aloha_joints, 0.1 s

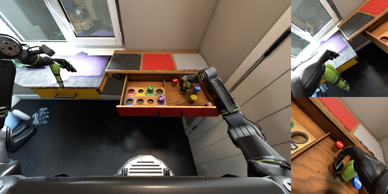R joints 41 35 -26 88 39 -75 12, 593 -271 50, 1 1 -100, 99 16 1, 54, tips 15 12 124, 24 81 126, 7 81 125, -10 40 66, -21 39 60. L joints 47 57 -10 108 60 -101 21, 480 383 239, 0 0 -100, -100 0 0, 96, tips 15 12 123, 21 -106 124, 4 -106 125, -13 -107 122, -28 -104 102. Torso joints 241. Base. Head 0 50. Camera 99 1 543, 64 0 -77, 0 -100 0
[0.821, 1.003, -0.179, 1.884, 1.042, -1.759, 0.366, 1.00, 0.015, 0.012, 0.123, 0.021, -0.106, 0.124, 0.004, -0.106, 0.125, -0.013, -0.107, 0.122, -0.028, -0.104, 0.102, 0.712, 0.607, -0.455, 1.538, 0.686, -1.313, 0.209, 0.57, 0.015, 0.012, 0.124, 0.024, 0.081, 0.126, 0.007, 0.081, 0.125, -0.010, 0.040, 0.066, -0.021, 0.039, 0.060, 0.241, 0.000, 0.000, 0.000, 0.001, 0.873]

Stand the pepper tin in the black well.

[0.821, 1.003, -0.179, 1.884, 1.042, -1.759, 0.366, 1.00, 0.015, 0.012, 0.123, 0.021, -0.106, 0.124, 0.004, -0.106, 0.125, -0.013, -0.107, 0.122, -0.028, -0.104, 0.102, 0.713, 0.607, -0.456, 1.539, 0.685, -1.314, 0.211, 0.50, 0.015, 0.017, 0.124, 0.024, 0.076, 0.126, 0.007, 0.076, 0.125, -0.010, 0.040, 0.065, -0.021, 0.039, 0.060, 0.241, 0.000, 0.000, -0.001, 0.004, 0.872]
